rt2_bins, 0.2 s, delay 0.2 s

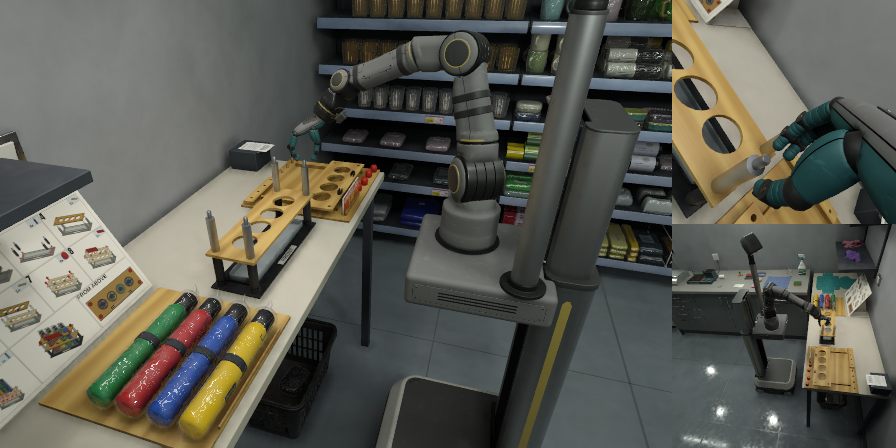R 503 -97 1066, 1 5 -100, 96 28 2, 31, tips 13 18 105, 18 61 105, 3 62 105. Base. Camera 75 965 1524, 27 -82 -51, -95 -30 -2

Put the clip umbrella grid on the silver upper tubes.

0 129 98 117 128 129 69 169 128 128 128 128 128 128 128 128 128 128 128 128
